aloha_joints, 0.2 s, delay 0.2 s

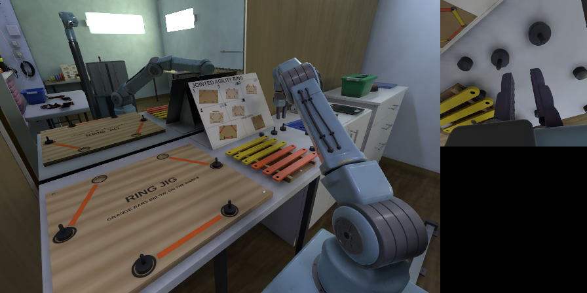R joints 27 53 -31 50 -5 98 -59, 580 -412 85, 0 0 -100, -36 -93 0, 19. Torso joints 412. Base. Camera 25 400 399, 70 -56 -44, -63 -77 -3
[0.466, 0.930, -0.542, 0.876, -0.092, 1.717, -1.034, 0.27, 0.412, 0.000, 0.000, 0.000]

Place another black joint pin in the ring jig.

[0.588, 1.083, -0.523, 0.565, -0.149, 1.897, -1.092, 0.27, 0.412, 0.000, 0.000, 0.000]
